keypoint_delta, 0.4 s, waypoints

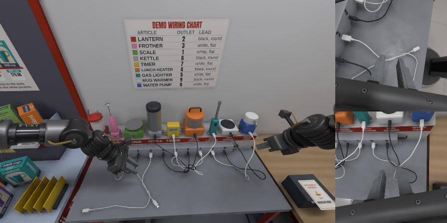R 383 447 381, -15 86 49, 96 0 29, 23. L -141 563 355, 57 82 4, 7 0 -100, 24. Base. Head -3 36. Camera 694, 0 59 81, 100 0 0

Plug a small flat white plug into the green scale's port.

R500500500 L545525502459500431508500420 B500500500
